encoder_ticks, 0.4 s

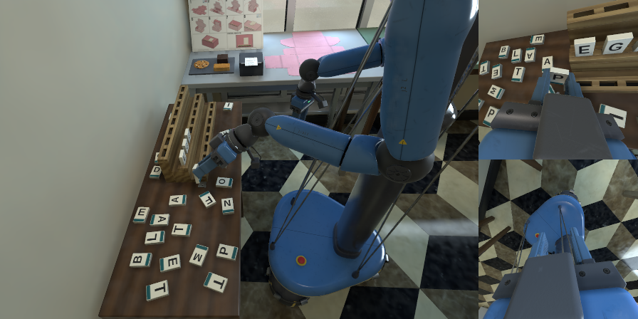R joints -6 -40 114 0 -70 35, 186 -205 804, 7 1 -100, -48 -87 -4, 44. L joints -20 -23 112 -45 -55 33, 440 220 931, 73 35 -59, 14 -92 -38, 31. Torso joints 787. Base. Camera 193 660 1489, 19 -65 -73, -97 -23 -5
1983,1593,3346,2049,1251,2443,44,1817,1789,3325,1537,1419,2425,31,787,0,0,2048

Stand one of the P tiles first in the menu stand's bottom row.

1983,1593,3346,2049,1251,2442,44,1766,1766,3306,1487,1549,2737,16,787,0,0,2048
